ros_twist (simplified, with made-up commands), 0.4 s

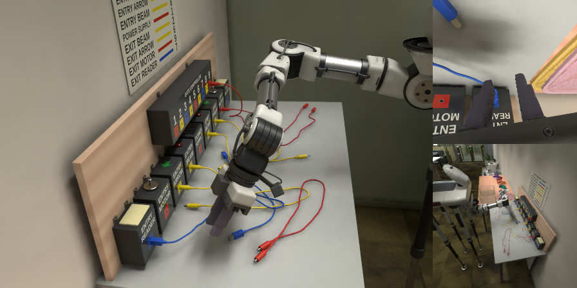R 714 410 93, 46 24 -85, -46 89 0, 28. Base. Camera 516 1052 643, 24 -85 -47, -97 -23 -8

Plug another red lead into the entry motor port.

twist: {linear: {x: -0.210, y: -0.043, z: -0.062}, angular: {x: 0.02, y: -0.01, z: 1.07}}
gripper: {position: 0.028}
cmd_vel: {linear: {x: 0.000, y: 0.000}, angular: {z: 0.000}}
